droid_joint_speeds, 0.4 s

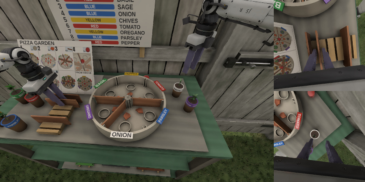R joints 108 34 -110 57 -73 90 -9, 594 -309 200, 0 0 -100, 49 -87 0, 49. L joints 96 48 -112 67 -69 74 -85, 548 348 65, -3 -17 -98, -99 15 0, 22. Torso joints 373. Base. Head -5 46. Camera 150 -7 523, 69 -6 -72, -9 -100 0

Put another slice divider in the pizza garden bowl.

[0.00, 0.00, 0.00, 0.00, 0.00, 0.00, 0.00, 0.62, 0.00, 0.00, 0.00, 0.00, 0.00, 0.00, 0.00, 1.00, 0.000, 0.000, 0.000, 0.000, 0.00, 0.00]
